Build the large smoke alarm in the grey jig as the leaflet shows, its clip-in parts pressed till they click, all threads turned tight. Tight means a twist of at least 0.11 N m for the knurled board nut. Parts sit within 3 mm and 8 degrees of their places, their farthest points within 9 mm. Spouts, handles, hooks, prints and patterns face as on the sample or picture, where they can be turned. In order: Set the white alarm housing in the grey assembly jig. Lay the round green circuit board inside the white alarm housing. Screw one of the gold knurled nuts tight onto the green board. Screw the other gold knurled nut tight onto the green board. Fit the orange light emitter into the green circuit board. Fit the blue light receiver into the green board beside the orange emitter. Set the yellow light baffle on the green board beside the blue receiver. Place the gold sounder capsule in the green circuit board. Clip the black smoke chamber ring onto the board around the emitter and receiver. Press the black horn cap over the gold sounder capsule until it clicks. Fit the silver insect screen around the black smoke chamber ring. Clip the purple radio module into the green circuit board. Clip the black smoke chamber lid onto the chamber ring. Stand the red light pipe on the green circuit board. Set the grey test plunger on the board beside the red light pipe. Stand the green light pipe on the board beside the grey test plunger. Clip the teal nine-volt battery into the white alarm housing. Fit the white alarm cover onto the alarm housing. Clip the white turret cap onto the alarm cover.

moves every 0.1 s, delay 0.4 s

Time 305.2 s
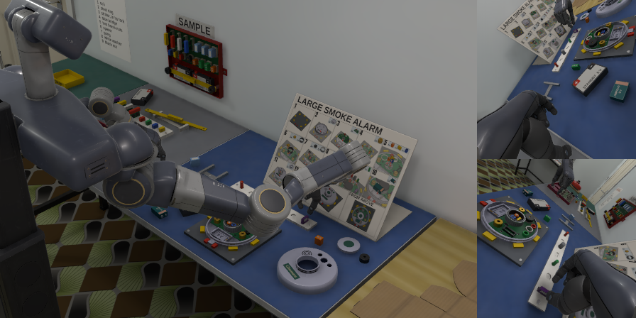C532 R543754593497600503427496569007t515531625i516562625m506544574r490540566l479539560e512705523 L429749641500600499401500486039t515490624i515416625m506456574r490460566l479461559e332730637

L459500535501496500500
L459500535501496500500
L459499534500496501500e488491494
L460499534500496501500e489489498
L460500535500496500500e492490500
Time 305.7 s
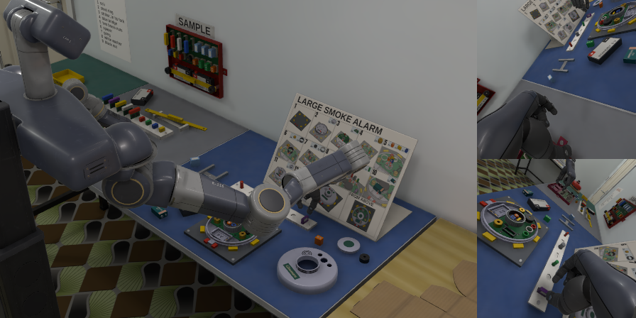C532 R543754593497600503427496569007t515531625i516562625m506544574r490540566l479539560e512705523 L407749661501600499402501479039t515490624i515416625m506456574r490460566l479461559e317727625

L460500535500496500500e494491502
L460499535500497500500e496491505
L460499535501497500500e497490507
L460500534501496501500e497489509
L460500534500496501500e498487512
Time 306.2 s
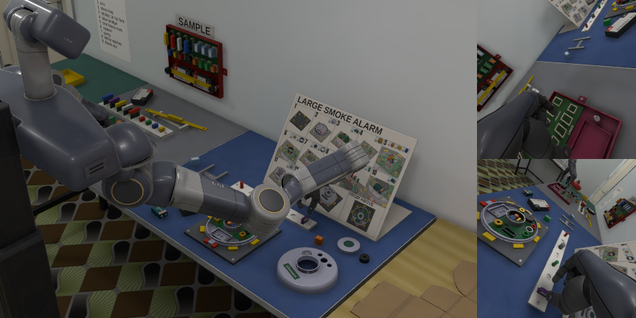C532 R543754593497600503427496569007t515531625i516562625m506544574r490540566l479539560e512705523 L385749680501600500404501472039t515490624i515416625m506456574r490460566l479461559e310723621

L460499534500496500500e500486514
L460499535501496500500e502486516
L459500534501496500500e504486519
L460501534500496500500e506483522
L461502534500496501500e509481524
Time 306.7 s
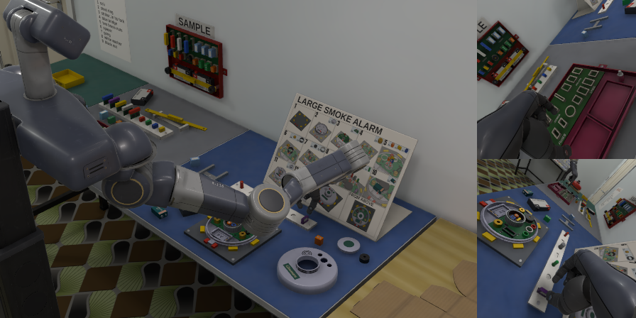C532 R543754593497600503427496569007t515531625i516562625m506544574r490540566l479539560e512705523 L363749700501600500406501465039t515490624i515416625m506456574r490460566l479461559e309717625

L464507531501497501500e512483525
L469513525501497500500e515487523
L480517515
L491516506
L497509501
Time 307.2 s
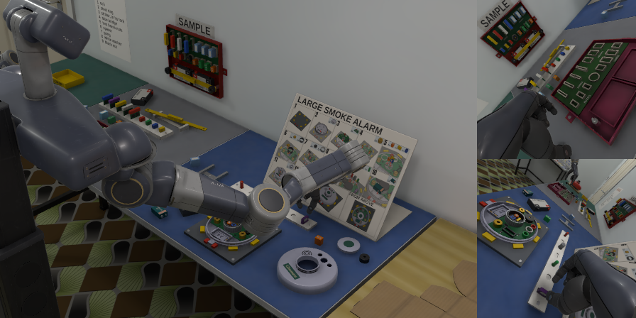C532 R543754593497600503427496569007t515531625i516562625m506544574r490540566l479539560e512705523 L341750719502600500409501459039t515490624i515416625m506456574r490460566l479461559e311708636

L499502499
hold
hold
hold
hold
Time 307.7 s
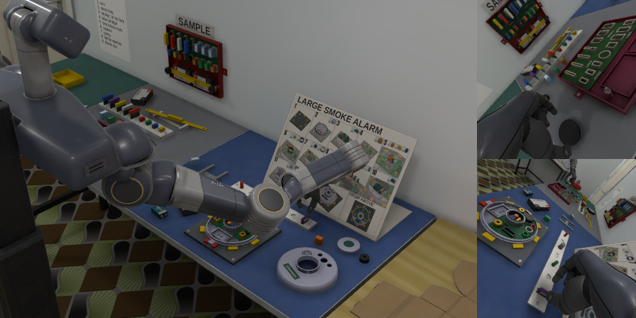C532 R543754593497600503427496569007t515531625i516562625m506544574r490540566l479539560e512705523 L332757727502600500410502457039t515490624i515416625m506456574r490460566l479461559e317705643

L501499498
hold
L500499498
hold
hold
R500505498500502500500
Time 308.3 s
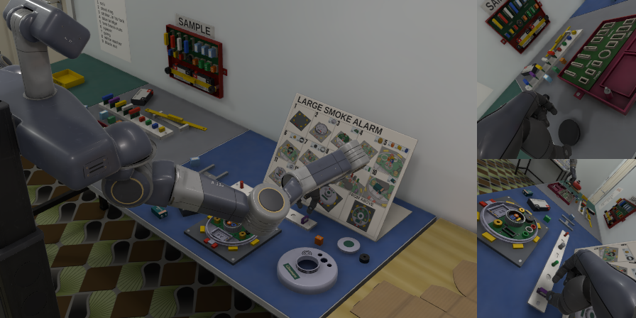C532 R543754593497600503427496569007t515531625i516562625m506544574r490540566l479539560e512705523 L332757727502600500410502456039t515490624i515416625m506456574r490460566l479461559e317705643

R501511497501504500500
R501514497501505500500
R501513497500504500500
R501511498
R500510499
R499506499
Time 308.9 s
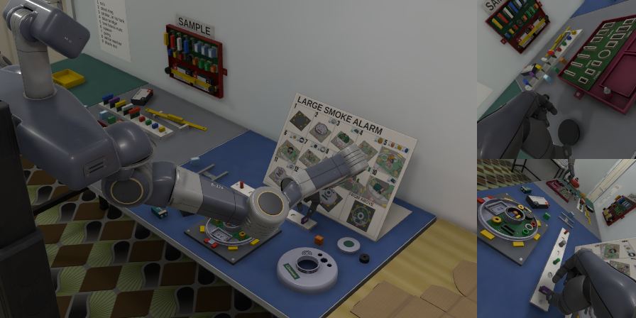C532 R543757593497600503430496571007t515531625i516562625m506544574r490540566l479539560e512706522 L332757727502600500410502456039t515490624i515416625m506456574r490460566l479461559e317706643

hold
hold
R500500499t500506500i500497500
Ri500496500
Rt499506500i500496500
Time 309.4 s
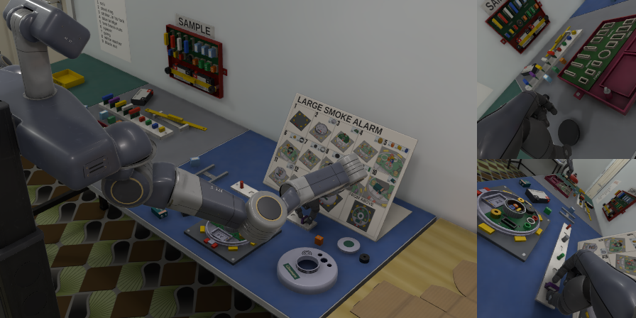C532 R543762593497600503432496573007t515531625i516562625m506544574r490540566l479539560e511709522 L332757727502600500410502456039t515490624i515416625m506456574r490460566l479461559e317706643

Rt500506499i501495500
Rt500505500i501496500
Rt500502500i500497500
Rt500504498i500496498r500500499l500500499
Rt501508497i501492497m500500497r500500497l500500497
R500499499t501510496i502491496l501500497
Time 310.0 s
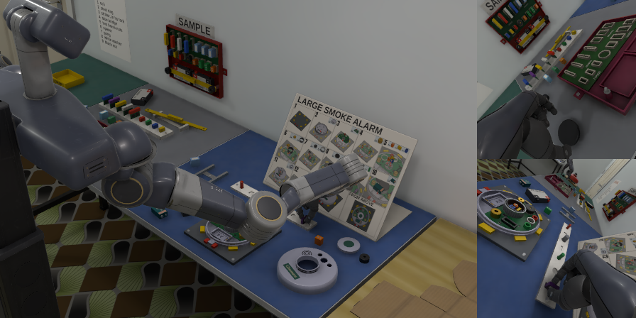C532 R543762593497600503432496573000t515537625i516558625m506544574r490540566l479539560e511709522 L332757727502600500410502456039t515490624i515416625m506456574r490460566l479461559e317706643

R500496499t501510497m500500497r500500497
R500493499i501491497m500500497r500500497l501501497
R500491498m500500497
R500492498m500500497r500500497e503494499
R499495499m500500497r500501497l500500498
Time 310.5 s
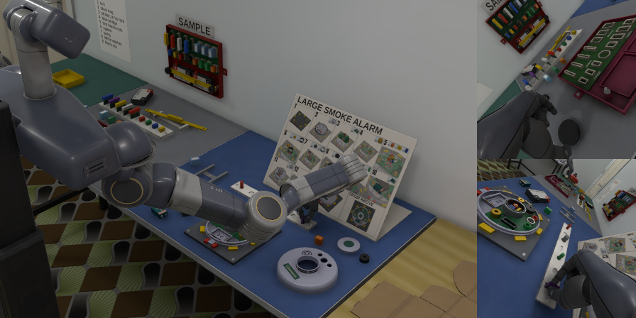C532 R543762593497600503432496573000t515539624i516556625m506544572r490540564l478539558e511709522 L332757727502600500410502456039t515490624i515416625m506456574r490460566l479461559e317706643

R499498499
Rm500500497r500501497l500501498
hold
R500499499m500500497r500501498l500501498
R499492499
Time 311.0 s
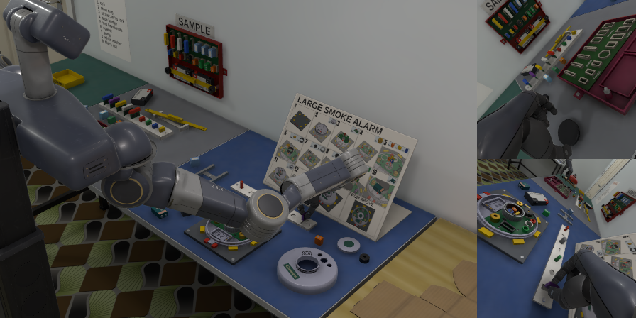C532 R543758593497600503432496573000t515539624i516556625m507544568r490540560l479540554e511707521 L332757727502600500410502456039t515490624i515416625m506456574r490460566l479461559e317706643

R496484498
R485477493m500501499r500501499
R471475487
R459482483501499501500e492512464
R452492481e487516463
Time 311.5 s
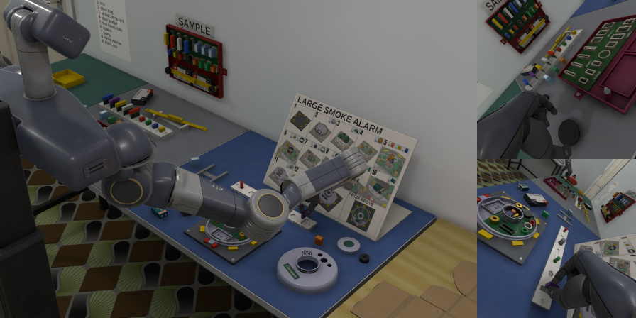C532 R543756593497600503432496573000t515539624i516556625m507544564r490542557l478541551e512707521 L332757727502600500410502456039t515490624i515416625m506456574r490460566l479461559e317706643

R449498480501499501500e483520466
R450502480e481521470
R455508482500499500500e480521476
R464513486500499500500e481518482
R479515492e487513490
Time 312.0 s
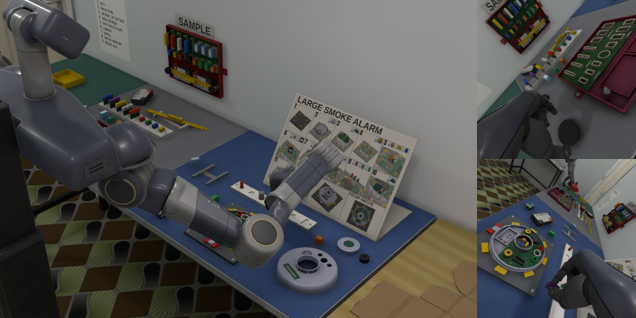C532 R524747585497600504431495572000t515539624i516556625m507545563r490542556l478541551e508711505 L332757727502600500410502456039t515490624i515416625m506456574r490460566l479461559e317706643

R493515496500499501500
R499510498
hold
R500500499
hold
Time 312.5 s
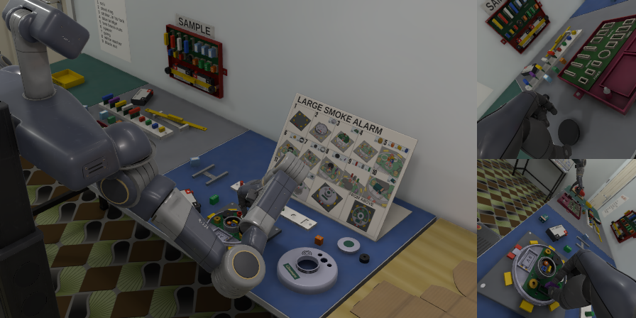C532 R505753578498600504430495571000t515539624i516556625m507545563r490542556l478541551e498721492 L332757727502600500410502456039t515490624i515416625m506456574r490460566l479461559e317706643

hold
hold
R501499499
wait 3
R500503499500503501500
R500507499501505501500
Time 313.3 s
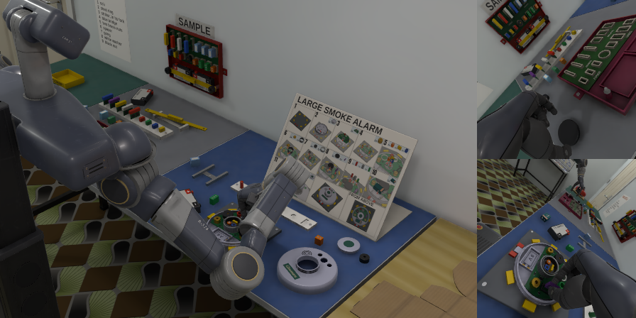C532 R505755578497600504430495571000t515539624i516556625m507545563r490542556l478541551e498723493 L332757727502600500410502456039t515490624i515416625m506456574r490460566l479461559e317706643

R500507498501504501500
R500504498
R500502499
hold
R500502499
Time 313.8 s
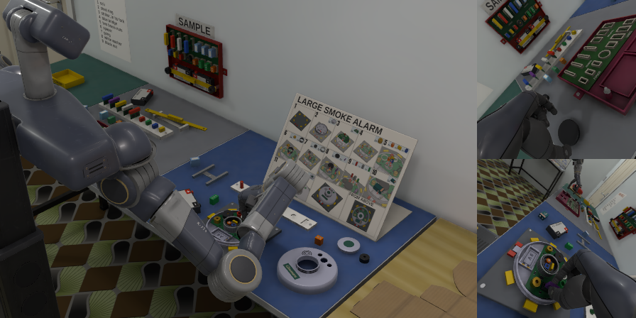C532 R506756578496600505433494574000t515539624i516556625m507545563r490542556l478541551e496724492 L332757727502600500410502456039t515490624i515416625m506456574r490460566l479461559e317706643

hold
Rt501507498i501493498
R500501499t500502499i500498499
R500499499t500499500i500501500
R500496499498500499500t500498500i500502500
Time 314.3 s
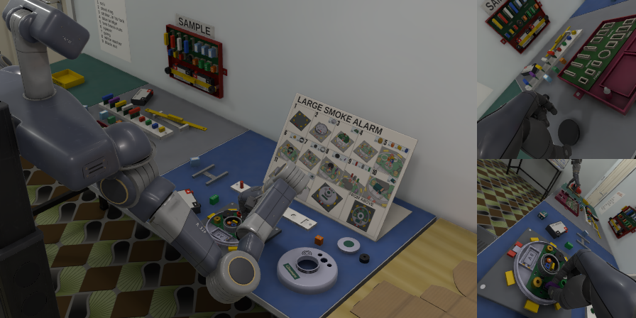C532 R506757578496600505434493575000t515539624i516556625m507545563r490542556l478541551e496725492 L332757727502600500410502456039t515490624i515416625m506456574r490460566l479461559e317706643

R500493500497500498500t500497500i500503500
R499491501497500497500t500498500
R499491500498503497500t500505500i500496500m499499511r500498510l501498509
R499495499498522499500t500505500i500496500e491503487
R500499498499543500500t500505500i500495500e476514477
R500500498500553500500t501504500i501495500m500500503l500500502
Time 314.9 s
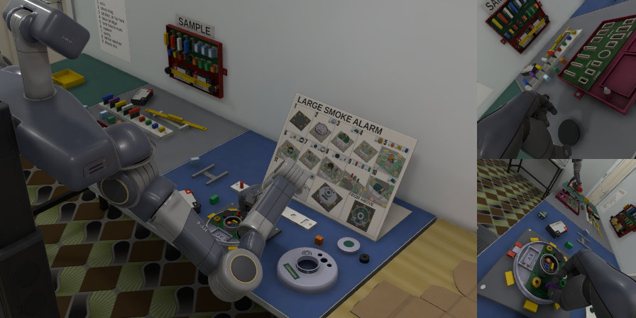C532 R506755579497600503434496575000t515537624i516559625m507545563r490542556l478541551e497723492 L332757727502600500410502456039t515490624i515416625m506456574r490460566l479461559e317706643

R499499499501554500500t500503500
R499499500501554500500i500498499
R500499500501551500500t501508498i501493498m500500498r500500498l500500498
R501502499503532499500t501506498i501495498m500500497r500500497l500500497
R501505497504512498500m500500497
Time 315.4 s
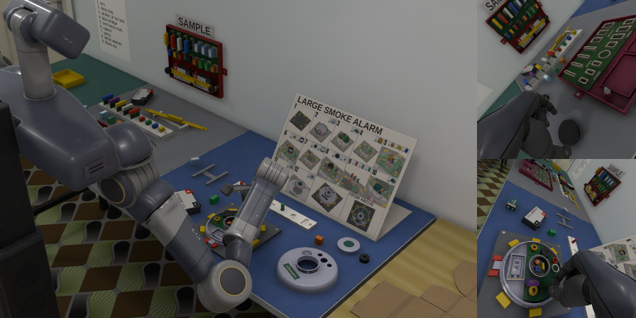C532 R506753578500600499481501598000t515541625i516555626m506544574r490540566l479539560e489727485 L332757727502600500410502456039t515490624i515416625m506456574r490460566l479461559e317706643

R501506497503502498500m500500497r500500497l500500498
R500506498502500498500m500500497l500501498
R500507498r500501498
R500507498i500496499
R501507499
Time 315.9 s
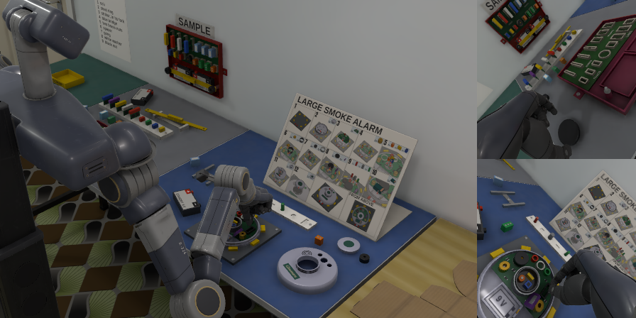C532 R505754579502600504548496587000t515543625i517554626m506544571r490540563l479539557e476738485 L332757727502600500410502456039t515490624i515416625m506456574r490460566l479461559e317706643

R501506499
Rt500504498
R500502498t500506498i501494498
Rm500500499r499500499l501500499
Rt501506498m500500498
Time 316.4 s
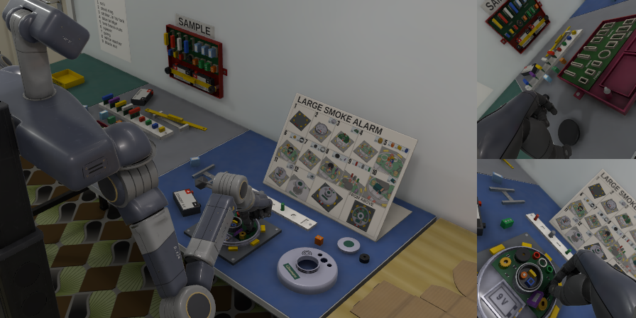C532 R506758579503600506548493587000t515543624i516554626m506544568r490541561l478540555e472740484 L332757727502600500410502456039t515490624i515416625m506456574r490460566l479461559e317706643

Ri501493498r500500498
R500503498l500500499
R500505498r500501499
hold
R501505499500500501500
hold
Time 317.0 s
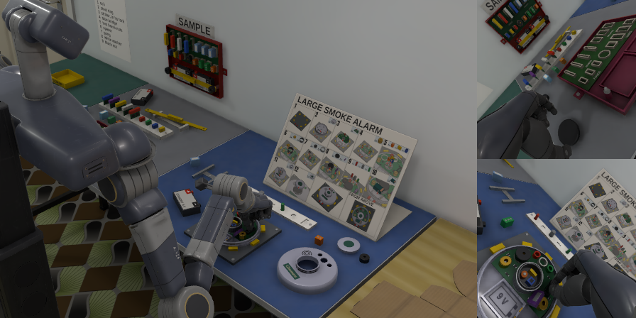C532 R506758578504600506548493587000t515543624i516554626m506544567r490541560l479540554e471740484 L332757727502600500410502456039t515490624i515416625m506456574r490460566l479461559e317706643

hold
R500499499
R500492499
R500484499
R499480497501501502500i501494498e513492500
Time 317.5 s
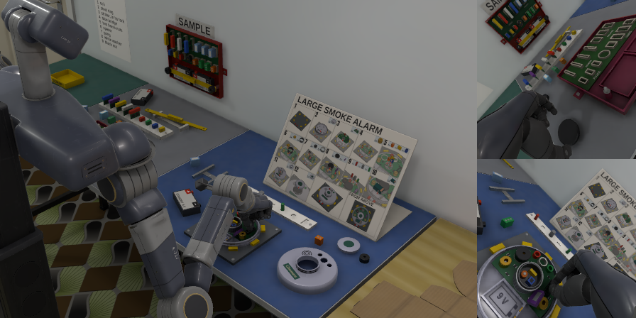C532 R506758578503600506548493587000t515544624i516554626m506544567r490542559l478540554e471740484 L332757727502600500410502456039t515490624i515416625m506456574r490460566l479461559e317706643

R497484494504503507500t501500500i500499499m500500502r500499501l500500501
R496490492507506512500t500489501i499509500m500500505r500500502l501499503
R495496491508508515500t500482500i499515499m500500506r500497504l501498503
R494500491509508515500t500483500i499515500m500500505r500497504l501498503
R494502491510508514500r500498503l500499502
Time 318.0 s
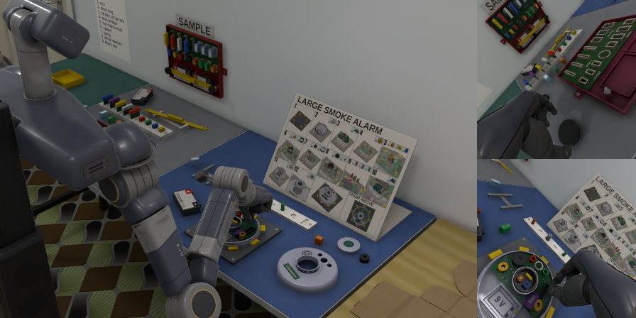C532 R505752578501600507550494587000t515543624i516553626m506544567r490542559l478540554e475738484 L332757727502600500410502456039t515490624i515416625m506456574r490460566l479461559e317706643

R494502491509508513500m500500502r500500502
R495501493507506510500l500501501
R498500495505504506500r500501501e482509507
R500499496504503504500r500501501l500501501e473522535
R498501496504503505500r500501501e466528556
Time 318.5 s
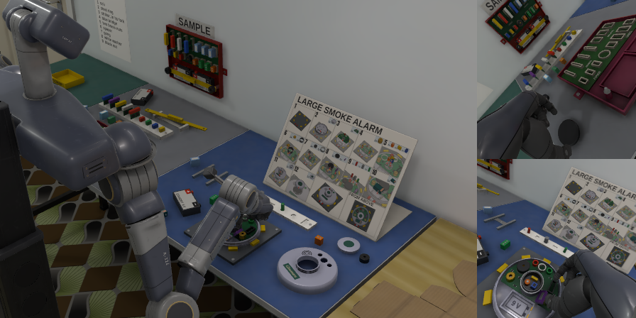C532 R502750575477594525563495577017t515525624i515569625m506544573r490539564l479538558e464742483 L332757727502600500410502456039t515490624i515416625m506456574r490460566l479461559e317706643

R497502497e477517539
R498501498e494504512
Re501499500
hold
R501502498
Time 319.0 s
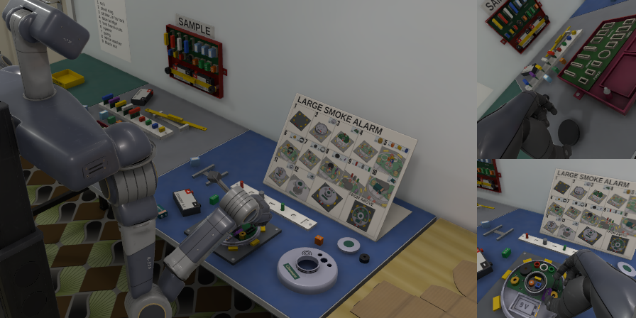C532 R500751573469588536569495572018t515523624i515570626m506544574r490540565l478539559e449752497 L332757727502600500410502456039t515490624i515416625m506456574r490460566l479461559e317706643

R501507498499501501500e494503510
R500511498e488505520
R499513499499500501500e484505527
R499513499498500501500e484504530
R498512500e484503529
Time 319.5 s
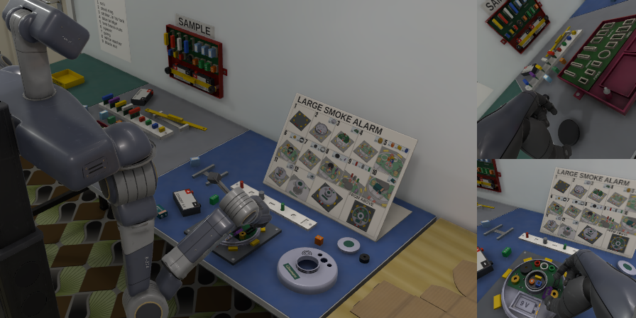C532 R500751573469588535569496572018t515523624i515570626m506544574r490540566l478539559e446753501 L332757727502600500410502456039t515490624i515416625m506456574r490460566l479461559e317706643

R497509501
R498504501
hold
hold
R499501499500500501500t500506500i500494500
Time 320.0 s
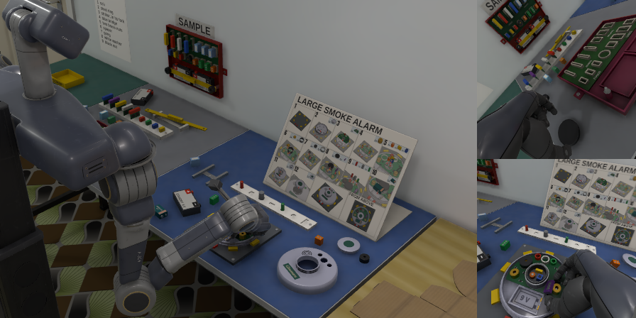C532 R499758573467588534570499571018t515523624i515570626m506544574r490540566l478539559e438755515 L332757727502600500410502456039t515490624i515416625m506456574r490460566l479461559e317706643

Rt500505500i500495500
Rt500506499i500494499m500500499r500500499
R499502499t500510497i501488497m500500497r500500497l501500497
Rt501511497i502487497
Rm500500497r500500497
R499501498m500500497r500500497l501501498
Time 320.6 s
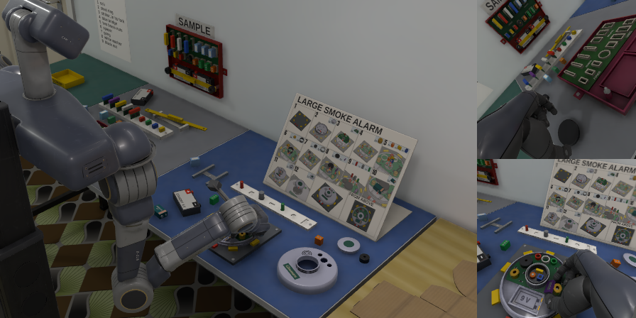C532 R499758573468588534570498571014t515527624i515568626m506544574r490540566l478539559e437755518 L332757727502600500410502456039t515490624i515416625m506456574r490460566l479461559e317706643

R500498498m500500497l501501498
R500495498m500500497r500500497l500500498
R501493497t501508498i501490497m500500497r500500497l500500498
R502492497t500504499i500494498m500500497l500500498
R503492497t501502500i500496499m500500497r500501498
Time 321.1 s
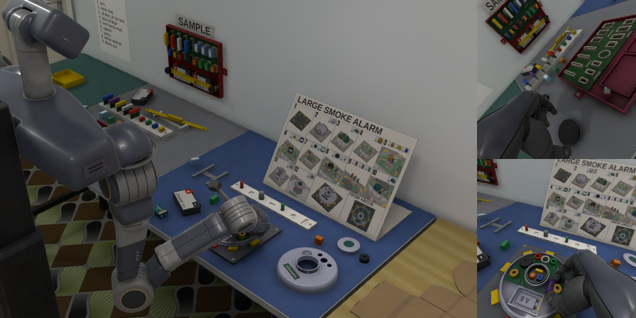C532 R499758573468588534570498571009t515531623i516566626m506544570r490540562l479539556e437755518 L332757727502600500410502456039t515490624i515416625m506456574r490460566l479461559e317706643

R502494497t501503499r499502500l500501499e508499493
R501497498i500497499m500501500l500501500
Rt500506499i500496499m500500501l500500501
hold
hold
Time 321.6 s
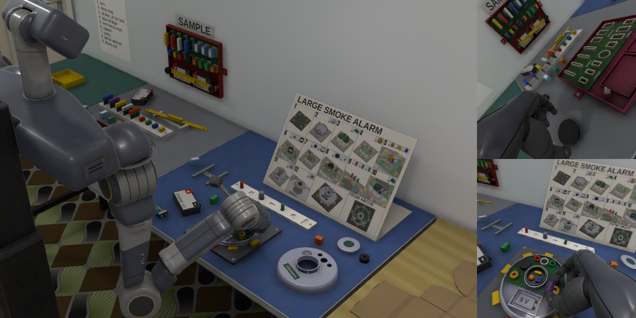C532 R500755572467588533570499571010t515529624i515564625m506544566r490540558l479540553e442755510 L332757727502600500410502456039t515490624i515416625m506456574r490460566l479461559e317706643

hold
hold
R500500498
hold
hold
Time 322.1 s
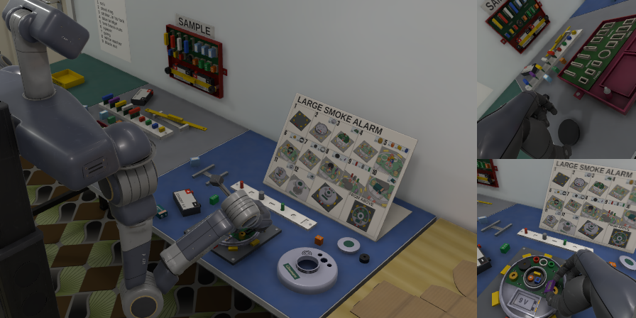C532 R500754572467588534570499571010t515530624i515565625m507544566r490542559l478540553e443755509 L332757727502600500410502456039t515490624i515416625m506456574r490460566l479461559e317706643

R502499501496500495500
R503498504492499491500e509499497
R504498506489499488500e514498494
R504498507487499486500
R504498506487499486500
R504498507488499486500
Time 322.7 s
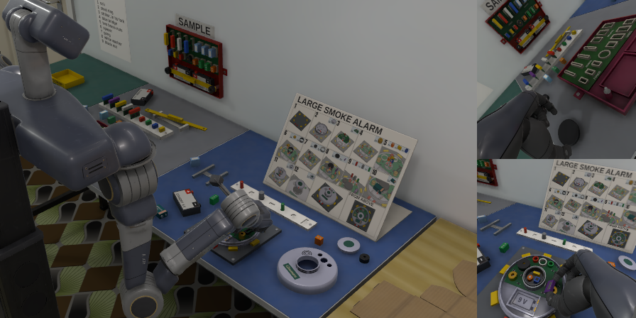C532 R500754572469590532570499571010t515530624i515565625m507544566r490542559l478540553e444755509 L332757727502600500410502456039t515490624i515416625m506456574r490460566l479461559e317706643

R504498507488499486500
R504499507488499486500
R503502505490500488500
R502504504492500491500
R501503502496499495500
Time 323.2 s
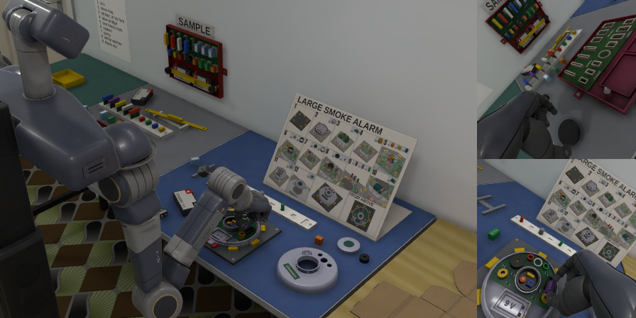C532 R504754575493599509568499573010t515530624i515565625m507544566r490542559l478540553e454753505 L332757727502600500410502456039t515490624i515416625m506456574r490460566l479461559e317706643

hold
R500500498500500500500
R500500498
hold
R499502499500501501500
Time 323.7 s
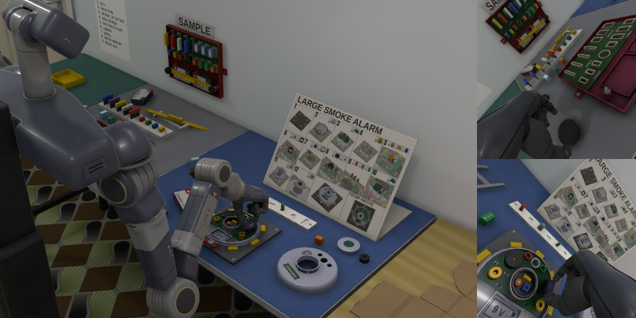C532 R506754578512599492567498574010t515530624i515565625m507544566r490542559l478540553e462751504 L332757727502600500410502456039t515490624i515416625m506456574r490460566l479461559e317706643

R498503500499502502500
R498504500
R499504499e501499499
hold
R500502498i501493499
Rt500506498i501492498
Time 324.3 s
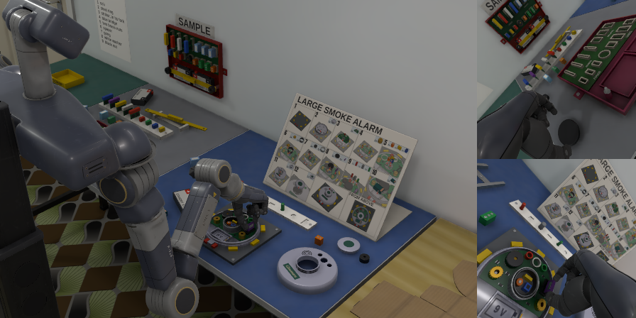C532 R505755578510599491568499573010t515530624i515565625m507544566r490542559l478540553e462751505 L332757727502600500410502456039t515490624i515416625m506456574r490460566l479461559e317706643

Rt500507498i501490497m500501499r500501499l500501499
Rt501511497i502486496
R500502499t502521493i504476492r500500499
R499504499t504533485i506466484r500500499
R499505499m500500499l501500499
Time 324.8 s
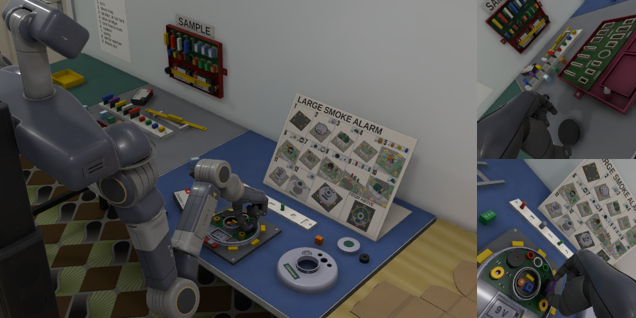C532 R505756578510599491568499573009t515531624i515565625m507544566r490542559l478540553e462751504 L332757727502600500410502456039t515490624i515416625m506456574r490460566l479461559e317706643

R499505499t505533485i507466483m500500498r500501498
hold
hold
hold
R499504499499503501500
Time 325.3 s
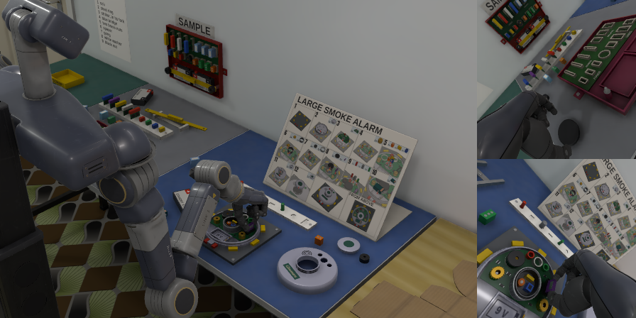C532 R505757578511599491569499573007t513533623i517564625m507545564r490542557l478541552e461751504 L332757727502600500410502456039t515490624i515416625m506456574r490460566l479461559e317706643

R498504499500505501500
R498505499500504501500t508532486i507466484l500501499
R498506499
R498507499
R498508499
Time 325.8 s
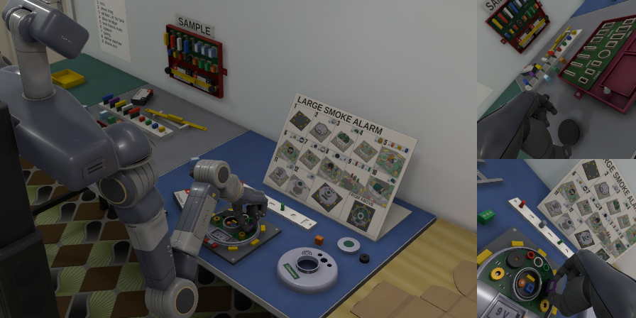C532 R505757578510599490571499571007t512532623i515564625m507545563r490543556l479541551e461751505 L332757727502600500410502456039t515490624i515416625m506456574r490460566l479461559e317706643

hold
Rt507532485
hold
hold
R497508500499502502500t508538480i508460478
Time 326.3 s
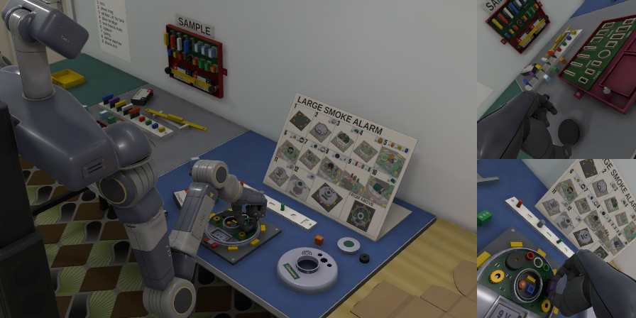C532 R505757578511599491572499569007t512533623i515564625m507545563r490543556l478542551e460752505 L332757727502600500410502456039t515490624i515416625m506456574r490460566l479461559e317706643

R496508500499503502500t509539480i509459477
R496509500499502501500t510539479
R496510500t510538480
R497510500i509457476
R498510500
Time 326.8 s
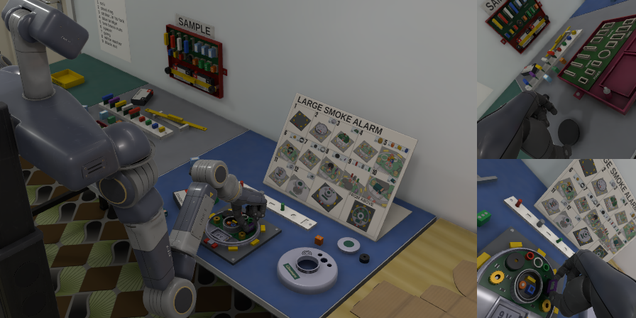C532 R505757578510599490574499567006t510534623i515565625m507545563r490543556l478542551e460752506 L332757727502600500410502456039t515490624i515416625m506456574r490460566l479461559e317706643

R498510500
hold
hold
R498511499501499501500
R498510499503499499500e469506503
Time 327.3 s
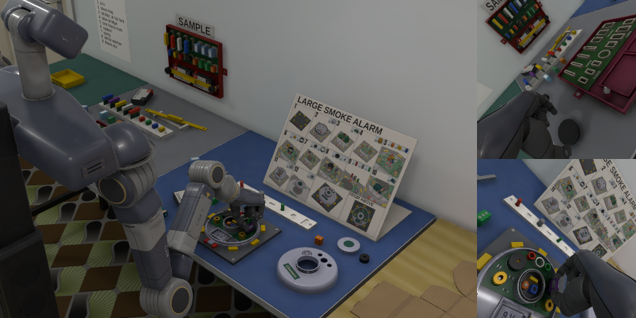C532 R504758579511599490575498566005t510537621i515568625m507545563r490543556l478542551e458752506 L332757727502600500410502456039t515490624i515416625m506456574r490460566l479461559e317706643

R499506499504500497500e478503496
R499506499503500497500e491498487
R499507499503500498500e502494479
R499507498503499498500e510492474
R500507498502499499500
R500508498501500501500
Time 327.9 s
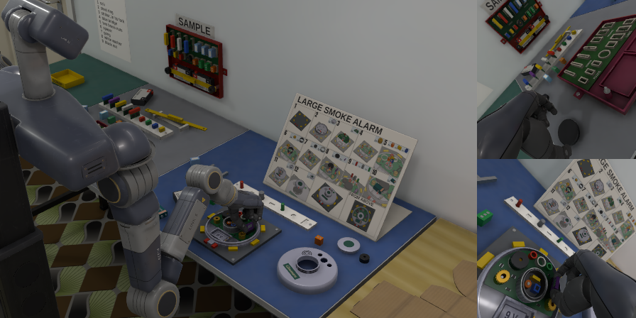C532 R503759578514599494575493566005t511537622i515568625m507545563r490543556l478542551e450754506 L332757727502600500410502456039t515490624i515416625m506456574r490460566l479461559e317706643

Rt509533482
R501507499
Rt509531484i509452475
hold
hold
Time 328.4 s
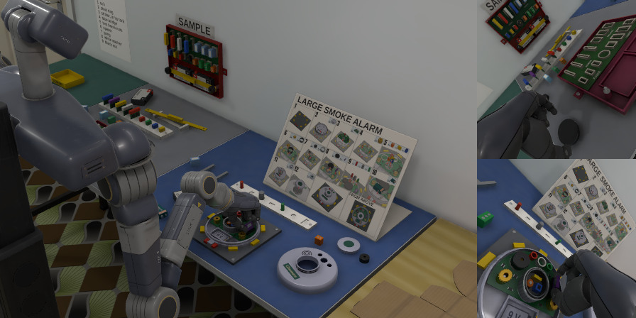C532 R503759578518598499574487566004t511539621i515570625m507545563r490543556l478542551e452752498 L332757727502600500410502456039t515490624i515416625m506456574r490460566l479461559e317706643

hold
hold
hold
hold
hold
